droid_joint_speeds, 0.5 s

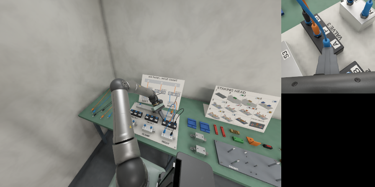R joints 48 59 -47 97 0 63 121, -12 -461 61, -64 35 -68, 48 88 0, 0. Torso joints 507. Base. Head -67 39. Camera -33 72 730, 31 -71 -63, -92 -40 0

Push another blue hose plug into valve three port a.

[-0.01, -0.03, -0.02, 0.01, -0.01, 0.02, -0.01, 1.00, 0.001, 0.000, 0.000, 0.000, 0.00, 0.00]
